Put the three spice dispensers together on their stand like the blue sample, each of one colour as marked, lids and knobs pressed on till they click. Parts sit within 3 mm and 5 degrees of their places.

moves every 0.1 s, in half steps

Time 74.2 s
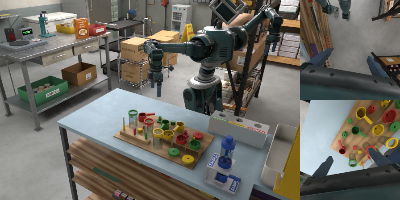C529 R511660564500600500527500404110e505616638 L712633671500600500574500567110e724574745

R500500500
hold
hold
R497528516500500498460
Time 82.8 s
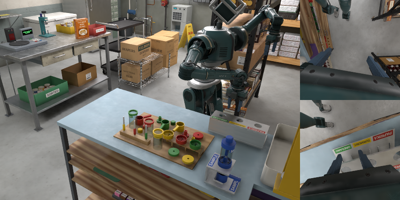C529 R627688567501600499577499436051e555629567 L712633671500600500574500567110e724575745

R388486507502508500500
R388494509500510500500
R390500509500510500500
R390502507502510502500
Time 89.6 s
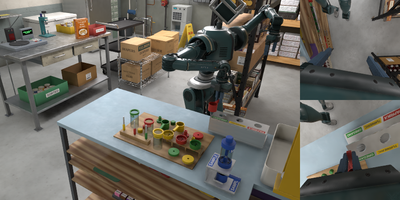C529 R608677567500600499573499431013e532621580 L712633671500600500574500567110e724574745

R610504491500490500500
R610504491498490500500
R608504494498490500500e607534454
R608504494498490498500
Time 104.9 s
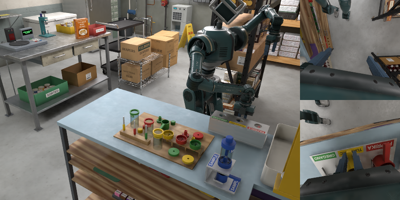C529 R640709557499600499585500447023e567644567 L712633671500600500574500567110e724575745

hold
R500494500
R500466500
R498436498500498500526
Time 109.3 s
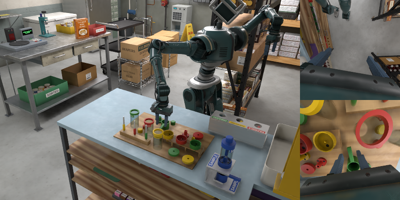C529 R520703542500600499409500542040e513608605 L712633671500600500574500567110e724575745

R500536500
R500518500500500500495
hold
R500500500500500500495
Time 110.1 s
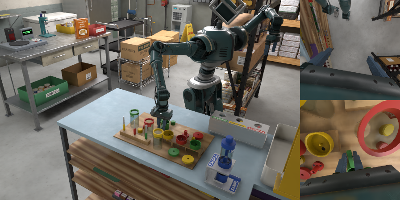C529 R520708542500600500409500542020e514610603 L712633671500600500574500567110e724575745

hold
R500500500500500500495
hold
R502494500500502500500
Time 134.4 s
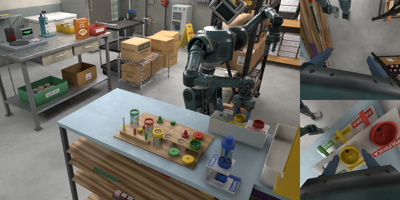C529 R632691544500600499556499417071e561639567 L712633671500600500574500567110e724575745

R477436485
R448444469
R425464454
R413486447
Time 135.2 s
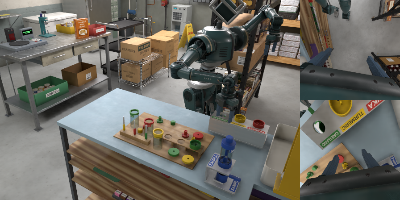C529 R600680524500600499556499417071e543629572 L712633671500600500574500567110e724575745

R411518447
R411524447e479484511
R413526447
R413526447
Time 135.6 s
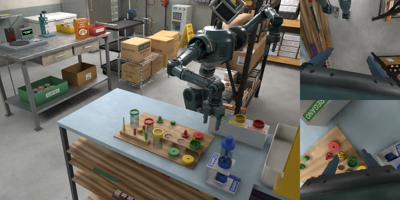C529 R581685513500600499556499417071e538627575 L712633671500600500574500567110e724574745

R413530449
R415528449
R431534458
R456546473
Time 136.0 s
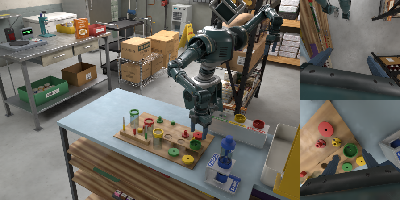C529 R564692503500600499556499417071e539628575 L712633671500600500574500567110e724574745

R481542487
R494520496
hold
hold
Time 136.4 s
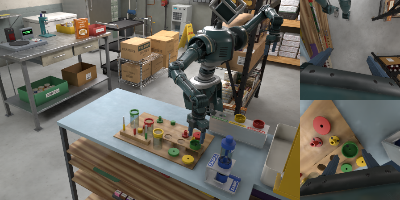C529 R562696502500600498556499417071e541630574 L712633671500600500574500567110e724574745

hold
R502516500
R502534500502500500500
R502544502
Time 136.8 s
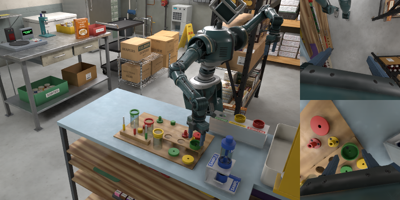C529 R563700502500600499556499417071e542632574 L712633671500600500574500567110e724574745

R500542500
R500528500
R500514500
hold
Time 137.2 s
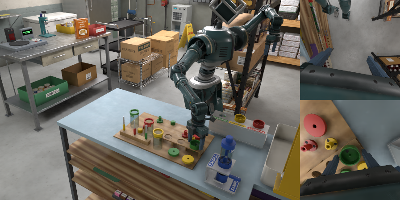C529 R563706502500600499556499417071e544634573 L712633671500600500574500567110e724574745

R500502500
R500500500500500500497
hold
R500500500500500500497
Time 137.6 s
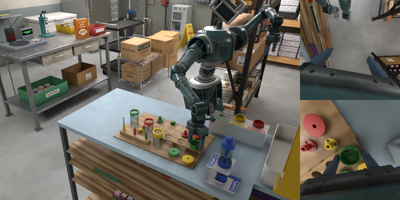C529 R563706502500600499556499417065e544634573 L712633671500600500574500567110e724574745

hold
R500500500500500500497
hold
R500500500500500500497
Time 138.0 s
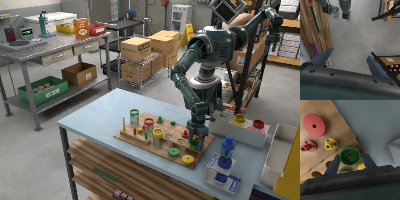C529 R563706502500600499556499417059e544634573 L712633671500600500574500567110e724574745

hold
R500500500500500500497
hold
R500494500500498500497
R500470500500498500497
R502440502500500500497
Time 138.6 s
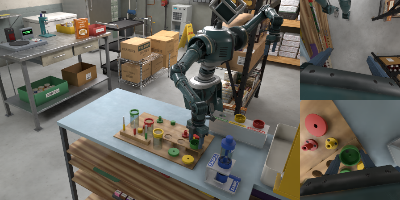C529 R563705502500600499557499418059e543633573 L712633671500600500574500567110e724574745

R513422515500502500497
R528420532500500500497
R543434552
R556448563500500500500
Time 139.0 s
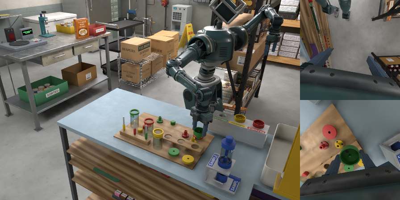C529 R568688509500600499557499418059e536627577 L712633671500600500574500567110e724574745

R562460570
R564466572500500500497
R565472574
R565476574
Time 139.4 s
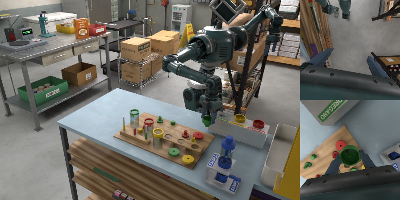C529 R582680524499600498557499418059e532622580 L712633671500600500574500567110e724574745

R567480576502502500500
R567484576
R569488576
R569490574
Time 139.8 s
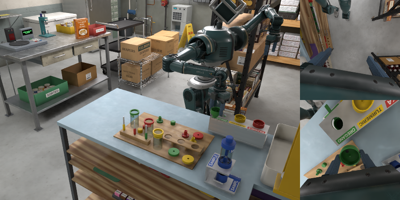C529 R596677541499600499556499417059e532623579 L712633671500600500574500567110e724574745

R567492574e523508481
R562498570e527512480
R547516551
R528534532
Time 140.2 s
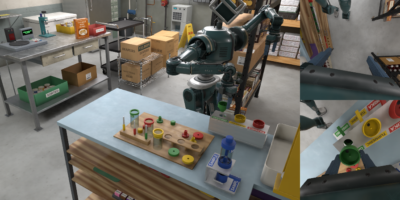C529 R609677555499600499556500417059e538626575 L712633671500600500574500567110e724575745

R513526515
hold
hold
hold
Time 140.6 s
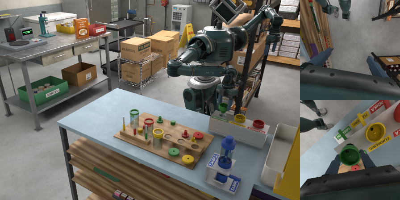C529 R611680557499600499556500417059e539627575 L712633671500600500574500567110e724575745

R500510498
R500522498
R500526500
R500524500500500498497
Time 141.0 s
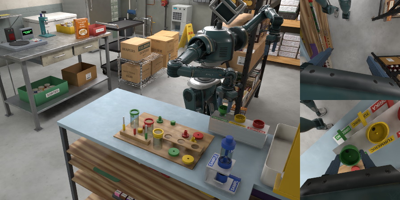C529 R611684557499600499556500417059e539628575 L712633671500600500574500567110e724575745

R500522500
R498518500
R500518500
R500520500
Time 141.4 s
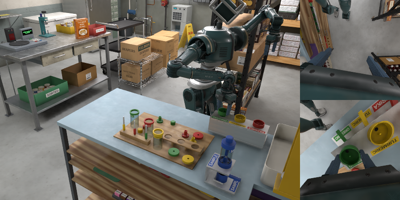C529 R611689557500600499556499417059e538629575 L712633671500600500574500567110e724575745

R500520500
R500518500
R500512500
hold
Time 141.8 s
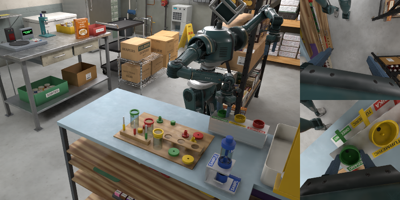C529 R611692557500600499556500417059e539630575 L712633671500600500574500567110e724574745

hold
R500506500500500500512
hold
R500506502
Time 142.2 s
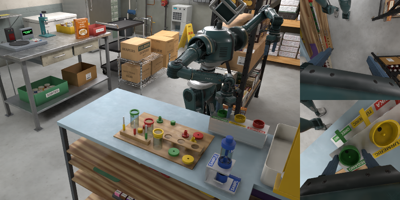C529 R611692557500600500556500417071e539630575 L712633671500600500574500567110e724575745

hold
R500492500
R498466498
R488438495500500500497
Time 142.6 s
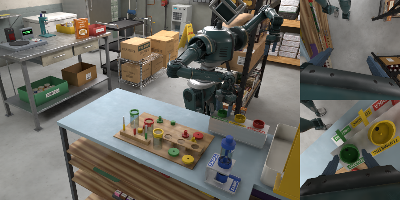C529 R610688556500600499556500417071e539629575 L712633671500600500574500567110e724575745

R455440483
R422458471500500500497
R404486464
R398508462502500500497
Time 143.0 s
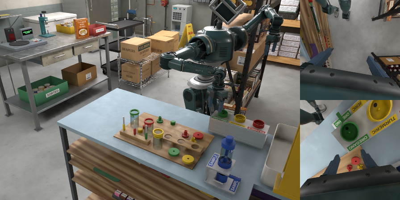C529 R594681550500600499556499417062e529620582 L712633671500600500574500567110e724575745

R396522462
R398528462500500500497
R400534462
R404540464500500500497
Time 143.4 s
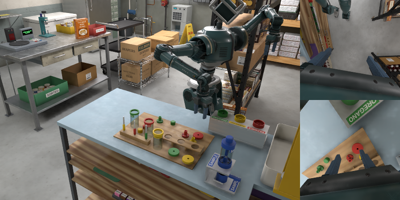C529 R571687542500600499556499417056e521611591 L712633671500600500574500567110e724575745

R406544464e489490517
R412546465498500500497e493500510
R436550476
R465552488500500502497
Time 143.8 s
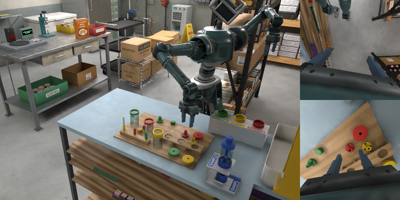C529 R555697536501600499556499417050e519610594 L712633671500600500574500567110e724575745

R488534497
R498512498500500500497
hold
R500500502500500500497
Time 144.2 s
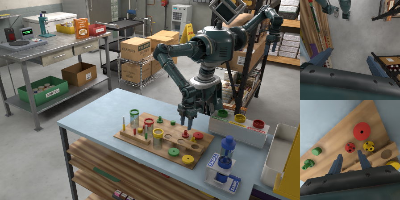C529 R554700535500600499556499417044e520611592 L712633671500600500574500567110e724575745

hold
R500500500500500500497
hold
R500500500500500500497
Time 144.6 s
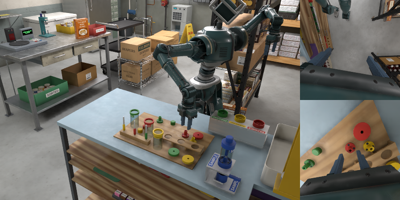C529 R554700535500600499556499417038e520611592 L712633671500600500574500567110e724575745

hold
R500500500500500500497
hold
R502506500498500500497
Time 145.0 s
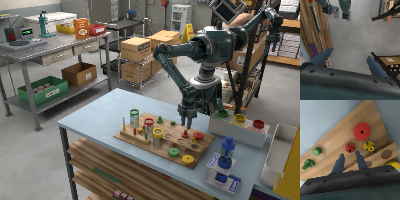C529 R554700535500600499556499417032e520611592 L712633671500600500574500567110e724575745

R502522500
R504536500
R502542498
R500538500
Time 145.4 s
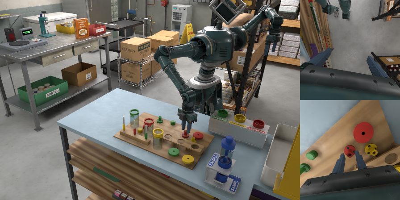C529 R555708535500600499556499417032e522613590 L712633671500600500574500567110e724575745

R500524500
R500512500500500500497
hold
hold
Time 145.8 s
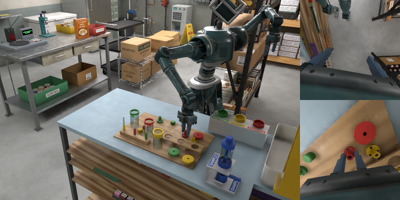C529 R555710535500600499556499417029e522614589 L712633671500600500574500567110e724575745

R500500500500500500497
hold
R500500500500500502497
hold
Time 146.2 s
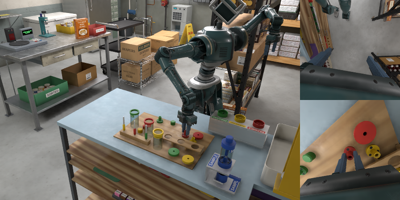C529 R555710535499600499556499417023e523614589 L712633671500600500574500567110e724575745

R500500500500500500497
hold
R500498500500500500497
hold
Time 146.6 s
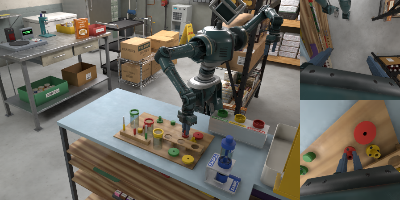C529 R555710535499600499556499417018e523614589 L712633671500600500574500567110e724575745

R500500500500500500497
hold
R500498500
R510476499
R522446499
R548432497500498500500
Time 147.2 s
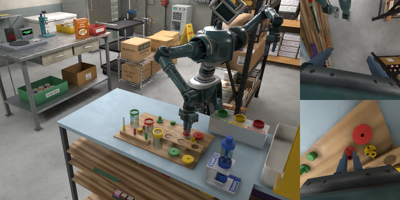C529 R556707535500600499556499417017e522613590 L712633671500600500574500567110e724575745

R574436496500496500500
R594446494500494500500
R600454494500494500500
R602460494500496500500
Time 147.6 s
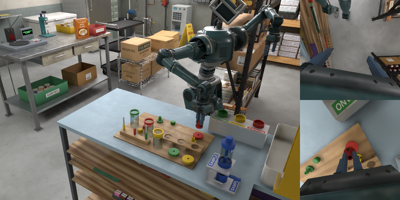C529 R573694534500600499559499419017e525617586 L712633671500600500574500567110e724575745

R602460494500496500500
R604460494500494500500
R604460494500494500500
R604462494500496500500e569530454
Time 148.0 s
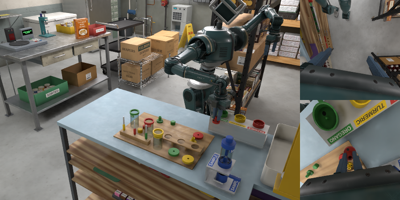C529 R598684533500600499562499422017e537626576 L712633671500600500574500567110e724575745

R604464494500496500500
R606468494500494500500
R606474496500494500500
R608478496500494500500
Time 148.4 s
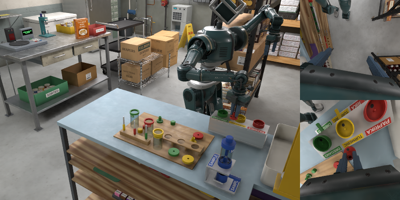C529 R618678532500600500565500424017e555631567 L712633671500600500574500567110e724574745

R610482493500494500500
R610488493498494500500
R606494496498494500500
R588506497
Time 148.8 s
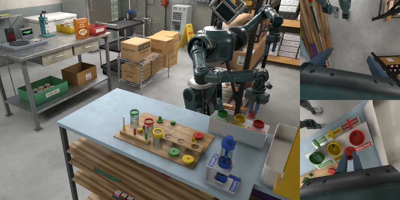C529 R644675531499600500569500427017e578633562 L712633671500600500574500567110e724574745

R564520496500498500500
R536520498500498498500
R514510499
hold
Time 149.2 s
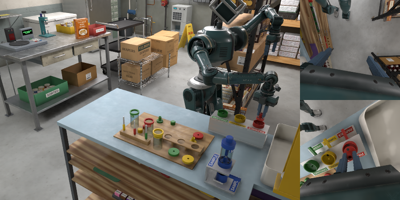C529 R654678530500600500569500428017e587634563 L712633671500600500574500567110e724574745

R498500500
hold
hold
R498510498
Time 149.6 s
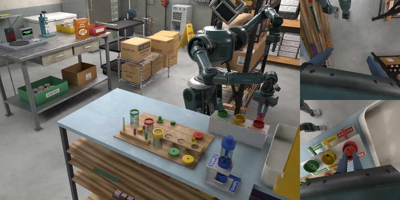C529 R653678530500600499569500428017e587634563 L712633671500600500574500567110e724574745

R498520498
R496526496
R498524496
R498522498e496502500
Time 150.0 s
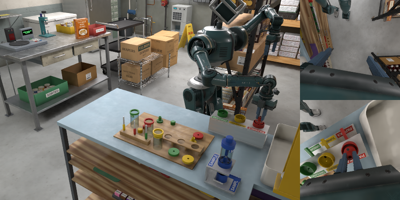C529 R653683530500600499569500428017e587636563 L712633671500600500574500567110e724574745

R500518500500498500500
R500516500
R500518500
R500514500
